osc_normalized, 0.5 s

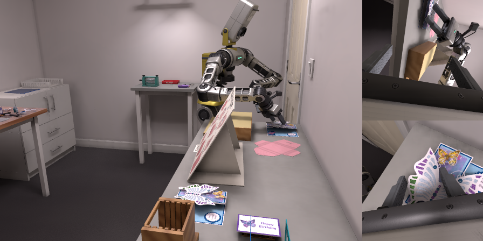R 452 -343 41, 36 56 -75, 85 -53 1, 63. L 305 -179 91, 39 -86 -34, 9 -33 94, 110. Base. Camera 757 -1913 488, -48 83 -28, 87 49 -2

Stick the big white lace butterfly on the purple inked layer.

[0.001, 0.000, 0.006, 0.000, 0.000, 0.000, -0.42, 0.000, 0.000, 0.000, 0.000, 0.000, 0.000, -0.99, 0.000, 0.000, 0.000]
